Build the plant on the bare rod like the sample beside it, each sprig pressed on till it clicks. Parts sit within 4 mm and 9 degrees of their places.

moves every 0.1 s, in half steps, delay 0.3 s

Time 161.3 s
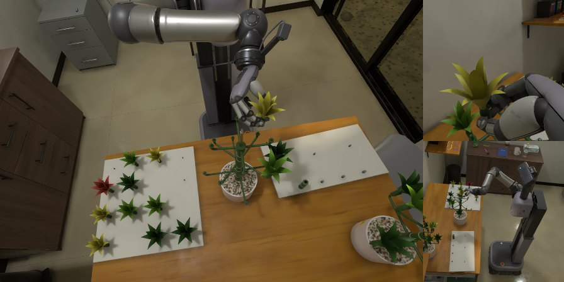C561 R521599313550556434419504442005t512529604i519546606m505548605r492536547e446577373

R532520480
R532522482497500502500
R523522487497500502500
R515520493
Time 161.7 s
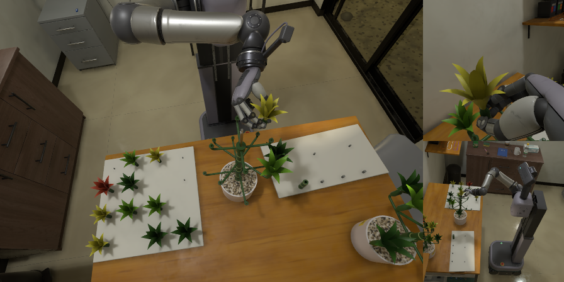C561 R523600311549556434419503442005t512529604i519546606m505548605r492536547e450578371

R508514497
hold
hold
hold
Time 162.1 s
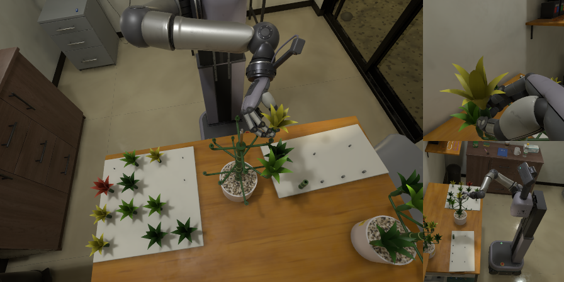C561 R527604308549556433419501442005t512529604i519546606m505548605r492536547e453579370

R502500503
R502502503
R502506503
R502508503
R502510503
